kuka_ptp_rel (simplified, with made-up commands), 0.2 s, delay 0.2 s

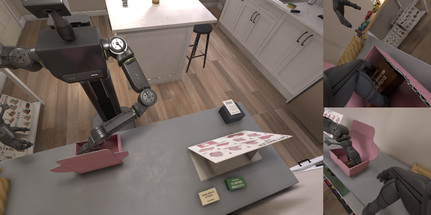R joints 54 106 -73 134 97 -30 15, 357 -299 984, -10 36 -93, 97 24 0, 77, tips 13 -5 105, 17 84 105, 3 84 106, -11 84 102, -23 84 88. L joints 59 22 -82 93 69 -50 -30, 472 -61 852, 19 -1 -98, 4 100 0, 69, tips 13 2 105, 18 -80 105, 3 -80 105, -10 -80 102, -23 -81 89. Torso joints 742. Base. Camera 787 193 1689, -50 22 -84, 30 95 7

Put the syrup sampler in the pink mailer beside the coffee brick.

R: PTP_REL {A1 0.01, A2 0.01, A3 0.02, A4 0.03, A5 -0.03, A6 -0.02, A7 0.05}
R: GRIP(76.8)
L: PTP_REL {A1 2.65, A2 1.50, A3 2.13, A4 3.85, A5 1.87, A6 -3.43, A7 2.75}
L: GRIP(57.9)
L: SET_thumb({thumb_x -0.1, thumb_y -8.9, thumb_z 0.1})
L: SET_index({index_x 0.0, index_y 8.1, index_z 0.0})
L: SET_middle({middle_x 0.0, middle_y 7.8, middle_z 0.0})
L: SET_ring({ring_x 0.0, ring_y 9.0, ring_z 0.0})
L: SET_little({little_x 0.2, little_y 7.1, little_z 1.6})
